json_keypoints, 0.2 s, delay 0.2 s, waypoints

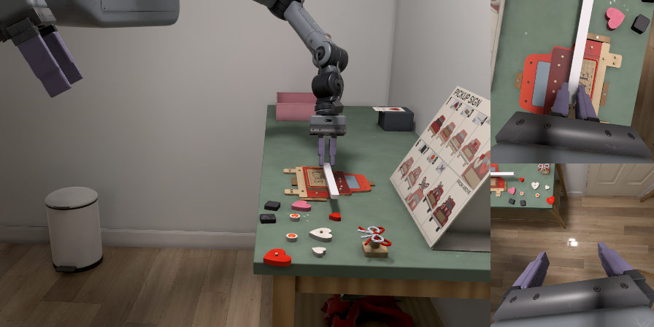R 353 -401 361, 32 30 -90, 70 -71 1, 94. L 392 355 62, 20 -32 -93, -85 -53 0, 17. Camera 953 -817 456, -55 78 -30, 82 58 0
{"right": {"points": [314.4, -436.7, 469.1, 312.5, -360.2, 360.5, 392.8, -441.2, 361.9]}, "left": {"points": [367.8, 393.7, 173.1, 375.8, 345.8, 61.8, 407.3, 365.2, 61.9]}}

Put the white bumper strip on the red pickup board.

{"right": {"points": [314.2, -435.9, 469.1, 313.3, -359.5, 360.4, 392.5, -441.5, 361.9]}, "left": {"points": [278.6, 435.5, 166.2, 289.6, 389.7, 55.0, 313.6, 404.1, 54.9]}}
